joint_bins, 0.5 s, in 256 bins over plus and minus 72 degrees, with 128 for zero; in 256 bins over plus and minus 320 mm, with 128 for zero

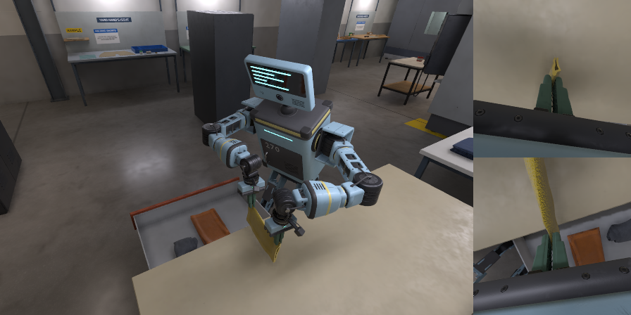R joints 114 3 -91 87 89 -81 18, 461 91 971, 5 14 -99, 91 -40 -1, 4. L joints 116 47 -95 90 93 -88 110, 546 289 967, -1 0 -100, 92 -39 -1, 4. Torso joints 440. Base. Camera 1133 576 1756, -63 -55 -54, -67 75 2

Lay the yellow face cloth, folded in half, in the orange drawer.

129 162 128 172 136 126 134 0 131 113 126 151 135 125 169 0 128 128 128 128
